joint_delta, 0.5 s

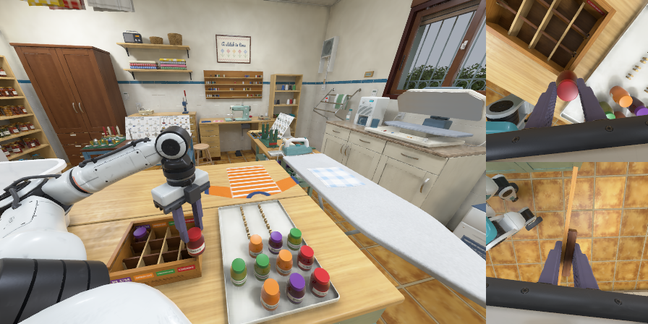R joints 147 64 -118 118 121 -101 4, 339 -300 296, 0 0 -100, 73 -69 0, 19. L joints 132 102 -110 133 99 -110 135, 264 403 179, 1 -1 -100, 98 17 1, 38. Torso joints 390. Base. Head 46 25. Camera 134 66 543, 63 65 -42, 72 -70 0

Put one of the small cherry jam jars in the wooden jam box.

R501499500499501499500481 L418562595468469470414462 B500500500 E499500
